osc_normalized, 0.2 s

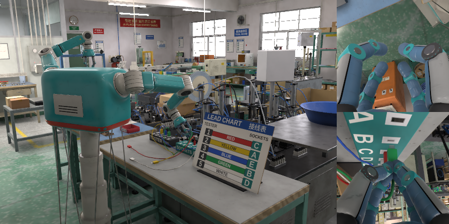R 465 -367 102, -9 -64 -76, 55 -67 50, 0, tips 0 -5 124, 6 0 127, 0 8 122, -9 0 122. L 426 356 510, 0 -1 -100, 1 -100 1, 24, tips 0 19 123, 19 0 123, 0 -19 123, -19 0 123. Base. Camera -1141 -1108 628, 86 47 -21, 48 -88 -2

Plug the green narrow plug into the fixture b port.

[-0.002, 0.004, -0.032, 0.004, 0.010, 0.064, 1.00, 0.000, 0.000, 0.000, 0.000, 0.000, 0.000, 0.000, 0.000, 0.000, 0.000, 0.000, 0.000, 0.000, 0.000, 0.000, 0.000, 0.000, 0.000, 0.62, 0.000, 0.000, 0.000, 0.000, 0.000, 0.000, 0.000, 0.000, 0.000, 0.000, 0.000, 0.000, 0.000, 0.000, 0.000]
